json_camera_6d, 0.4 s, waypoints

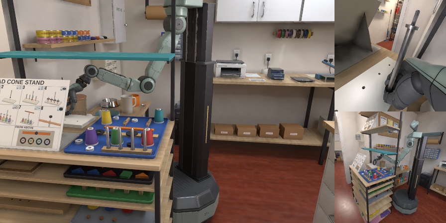R -551 -1 1382, 1 100 -8, -100 1 -5, 16, tips 19 40 148, 31 75 150, 8 75 149, -13 49 71. Base. Camera 1327, 0 -95 -31
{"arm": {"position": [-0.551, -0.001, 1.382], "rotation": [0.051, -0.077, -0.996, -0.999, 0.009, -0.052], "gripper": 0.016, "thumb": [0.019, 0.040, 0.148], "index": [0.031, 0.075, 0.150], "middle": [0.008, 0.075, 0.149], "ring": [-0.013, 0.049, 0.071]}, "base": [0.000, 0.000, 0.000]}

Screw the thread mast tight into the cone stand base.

{"arm": {"position": [-0.550, -0.001, 1.381], "rotation": [-0.410, -0.110, -0.905, -0.896, -0.136, 0.423], "gripper": 0.002, "thumb": [0.021, 0.053, 0.143], "index": [0.030, 0.068, 0.147], "middle": [0.008, 0.068, 0.147], "ring": [-0.013, 0.050, 0.068]}, "base": [0.000, 0.000, 0.000]}
